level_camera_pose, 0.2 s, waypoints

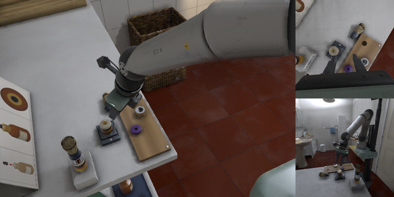R -123 539 470, -34 92 20, 52 0 86, 47. Camera 636, -5 73 69, 100 6 0
R469635368466592520552500586047

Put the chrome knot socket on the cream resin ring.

R483639379497600501552500586047
